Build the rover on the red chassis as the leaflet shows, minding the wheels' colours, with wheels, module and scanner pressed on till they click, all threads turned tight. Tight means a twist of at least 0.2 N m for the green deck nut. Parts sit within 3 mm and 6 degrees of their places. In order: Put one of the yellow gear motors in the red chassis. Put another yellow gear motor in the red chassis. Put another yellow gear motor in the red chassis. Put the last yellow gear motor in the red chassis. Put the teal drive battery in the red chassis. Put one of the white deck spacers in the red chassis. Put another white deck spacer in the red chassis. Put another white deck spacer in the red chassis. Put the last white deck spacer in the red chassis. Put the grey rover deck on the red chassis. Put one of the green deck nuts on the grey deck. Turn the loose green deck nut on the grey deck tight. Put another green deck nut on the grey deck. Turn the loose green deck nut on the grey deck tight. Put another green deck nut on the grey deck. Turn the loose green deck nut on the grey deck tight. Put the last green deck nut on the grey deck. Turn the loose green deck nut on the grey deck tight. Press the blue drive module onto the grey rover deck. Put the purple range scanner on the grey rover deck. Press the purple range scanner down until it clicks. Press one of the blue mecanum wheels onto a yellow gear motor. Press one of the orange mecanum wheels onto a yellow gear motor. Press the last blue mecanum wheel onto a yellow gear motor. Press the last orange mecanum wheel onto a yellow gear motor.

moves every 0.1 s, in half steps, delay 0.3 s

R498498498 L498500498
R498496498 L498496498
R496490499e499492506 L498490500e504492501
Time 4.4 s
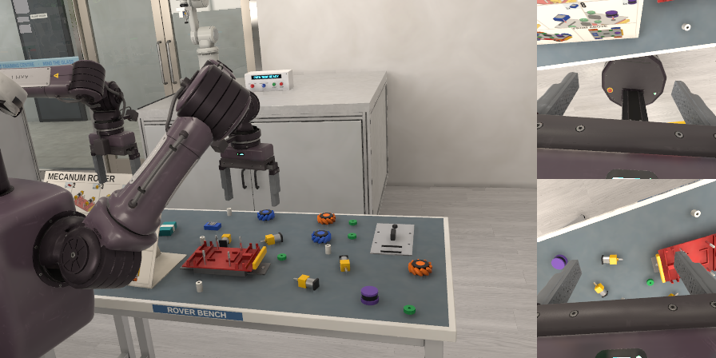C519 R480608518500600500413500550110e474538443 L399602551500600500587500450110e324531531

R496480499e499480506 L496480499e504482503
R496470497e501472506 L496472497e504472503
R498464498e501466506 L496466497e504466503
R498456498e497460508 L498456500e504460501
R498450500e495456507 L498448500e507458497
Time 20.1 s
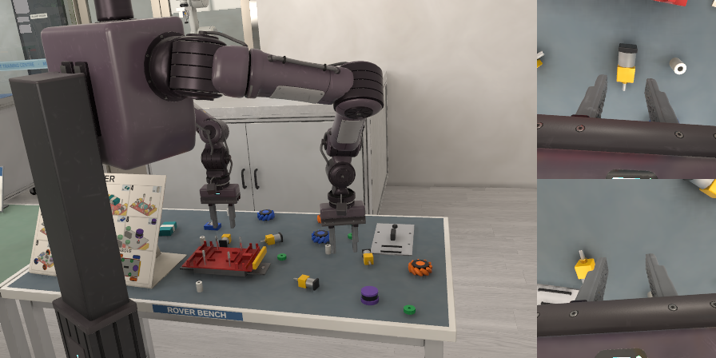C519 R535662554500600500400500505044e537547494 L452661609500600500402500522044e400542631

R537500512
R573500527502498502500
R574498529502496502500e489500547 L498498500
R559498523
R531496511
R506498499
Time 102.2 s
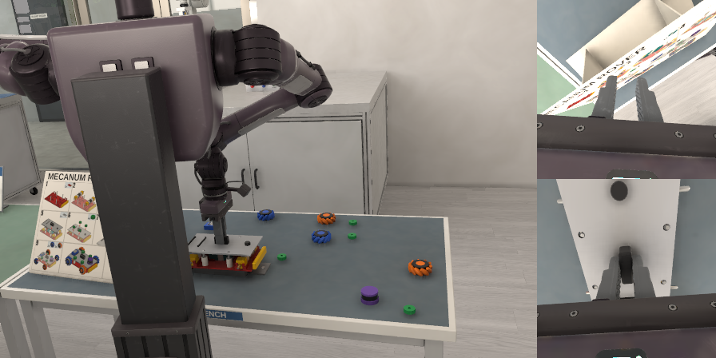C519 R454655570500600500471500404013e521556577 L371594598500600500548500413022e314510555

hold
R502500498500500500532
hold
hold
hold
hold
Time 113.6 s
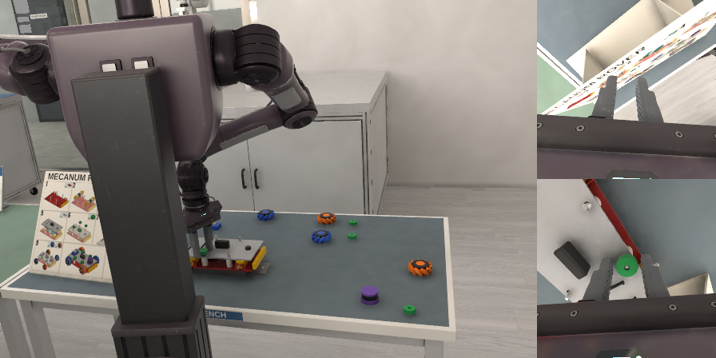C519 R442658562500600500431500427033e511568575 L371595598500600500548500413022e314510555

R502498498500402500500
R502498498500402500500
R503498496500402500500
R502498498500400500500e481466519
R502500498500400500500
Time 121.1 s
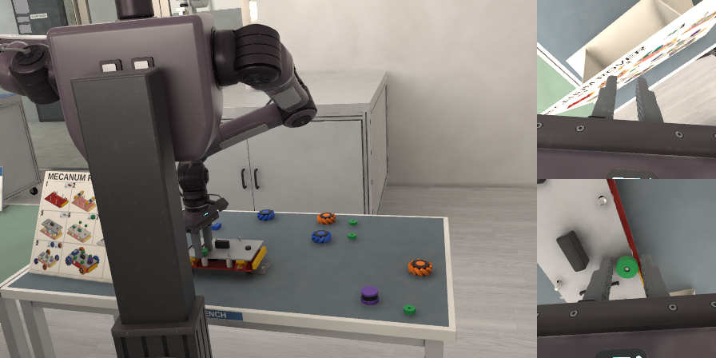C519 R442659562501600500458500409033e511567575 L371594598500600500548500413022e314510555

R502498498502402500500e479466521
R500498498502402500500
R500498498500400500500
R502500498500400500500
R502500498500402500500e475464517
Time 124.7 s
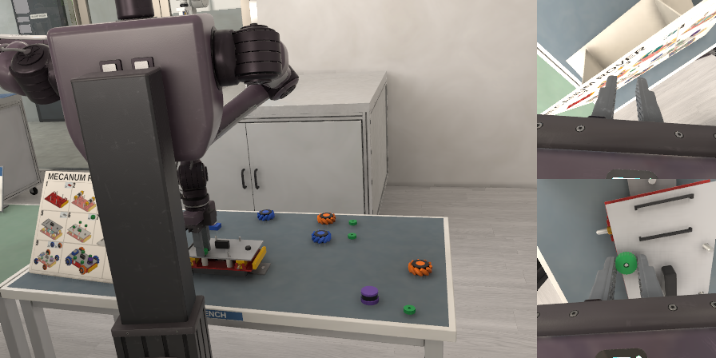C519 R442658562500600500547500588024e501551585 L371594598500600500548500413022e314510555

R502504500500600500500
R504504501500600500500
R504504501500600500500e517526482
R504504501500600500500
R504504501500600500500
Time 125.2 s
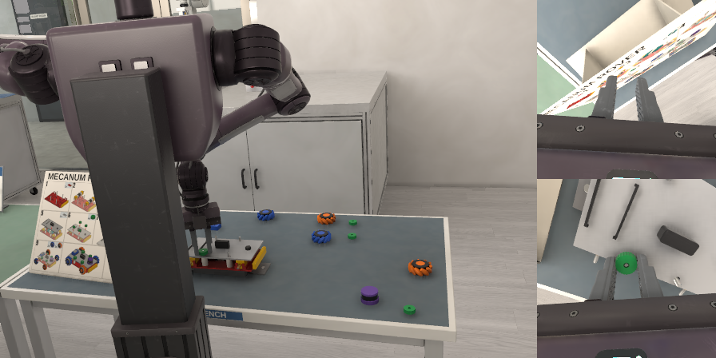C519 R442658561500600500599500513024e508561580 L371595598500600500548500413022e314510556

R506504501500600500500
R506504501502600500500e508510489
R506504501502600500500e503502496
R506504499500600500500e500500500
R506504499500600500500e502500500
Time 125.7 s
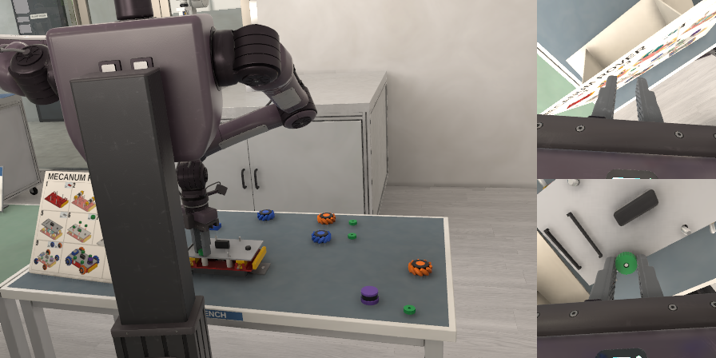C519 R441658561500600500568500426024e512569574 L371595598500600500549500413022e314510556

R508504499500600498500e500496502
R509504497500600498500e500502498
R507504497500600498500e500500502
R507504497500576500500
R507504497500536500500
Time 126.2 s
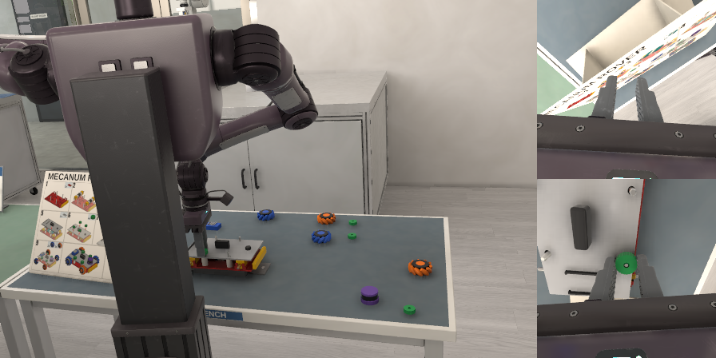C519 R441658562500600500479500402024e512568574 L371594598500600500548500413022e314510556

hold
hold
R507504495500500498510
R507504495500500498509
hold
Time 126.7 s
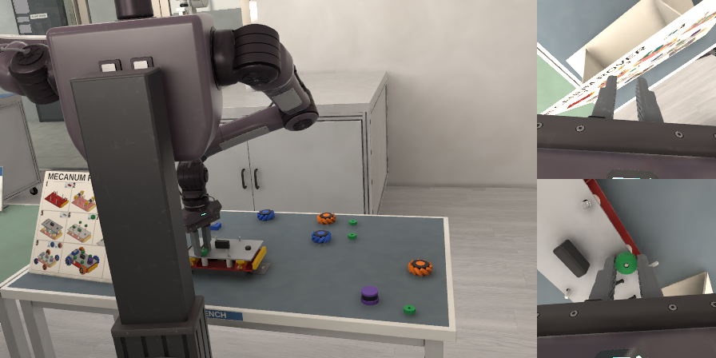C519 R441658562499600500431500427024e512569574 L371595598500600500548500413022e314510556

hold
R502500498500492500500
R500498500500456500500e492482515
R500496500500420500500
R500496498500404500500
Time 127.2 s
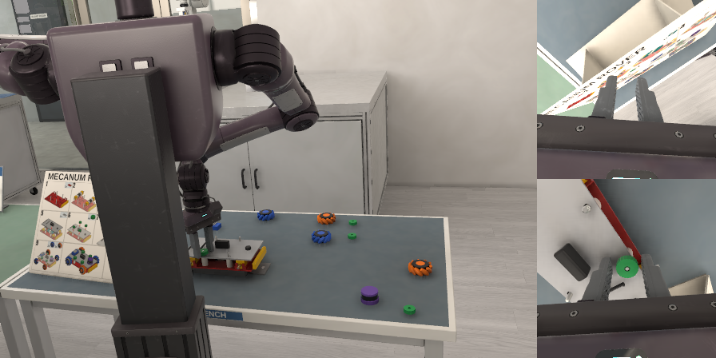C519 R442659562500600500432500427033e512570573 L371594598500600500548500413022e314510556

R502496498500402500500e487468522
R502496498500402500500
R502498498500402500500
R503498496500402500500e483468520
R502498498500400500500
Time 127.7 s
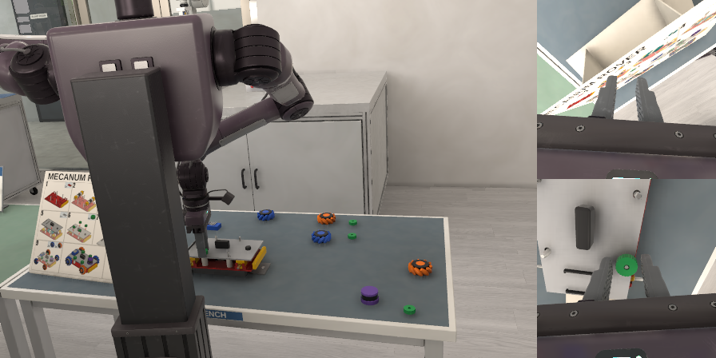C519 R442658562500600500504500400033e509563578 L371595598500600500549500413022e314510555

R500498498500400500500
R500500498500402500500e477464519
R502500498500402502500
R502498498500402502500
R502498498500402500500
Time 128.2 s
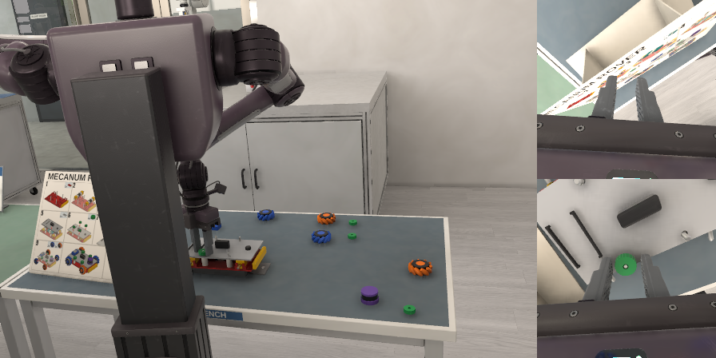C519 R442658562500600500584500446033e504555584 L371595598500600500548500413022e314510555

R500500498500402500500e466462513
R500500498500402500500e481478507
R502498498500402500500e494494501
R503498496500402500500e500500500
R502498498500402502500e500496500
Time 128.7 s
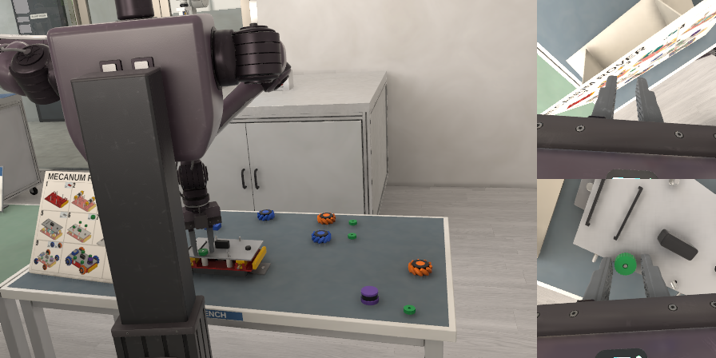C519 R442658562500600500593500537033e496545588 L371594598500600500548500413022e314510555

R502500498500402502500e496492501
R502500498500400500500e500500500
R500500498500400500500e498500500
R500500498500408500500e500502500
R502498498500444500500
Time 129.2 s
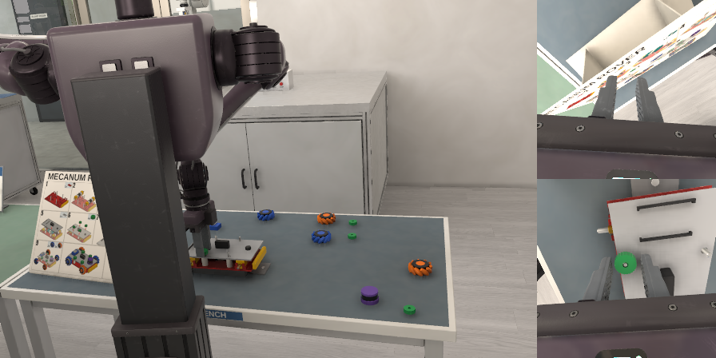C519 R442658562500600500523500597033e495543588 L371594598500600500548500413022e314510556

R502498498500482500500
hold
hold
R503500496500500500467
hold
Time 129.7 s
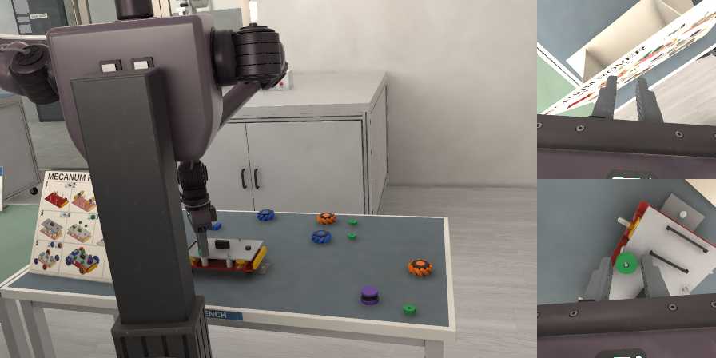C519 R442658562501600499470501595033e495543588 L371594598500600500548500413022e314510555

hold
hold
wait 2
R502498498500508500500
R500500498502542500500
R500500498502580500500
